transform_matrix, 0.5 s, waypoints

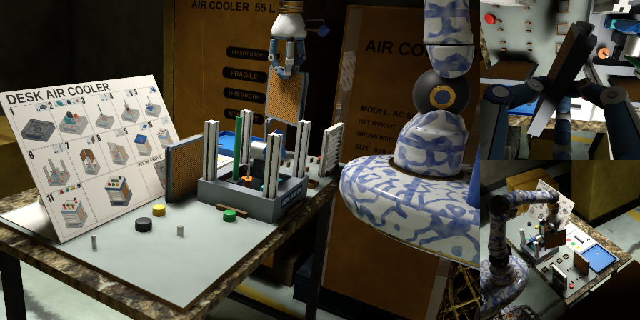R 436 -21 304, 0 -5 -100, 44 90 -4, 9, tips 0 -20 147, 10 6 143, -2 6 145. Base. Camera -36 998 437, 48 -82 -32, -85 -52 6
matrix: -0.897 0.442 0.004 0.436 0.442 0.896 -0.049 -0.021 -0.025 -0.042 -0.999 0.304; gripper: 0.009; thumb: 0.000 -0.020 0.147; index: 0.010 0.006 0.143; middle: -0.002 0.006 0.145
base: 0.000 0.000 0.000

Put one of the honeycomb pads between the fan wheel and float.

matrix: -1.000 0.013 0.000 0.419 0.013 0.998 -0.058 0.062 -0.001 -0.058 -0.998 0.354; gripper: 0.000; thumb: 0.000 -0.002 0.138; index: 0.004 -0.001 0.139; middle: 0.006 -0.012 0.135
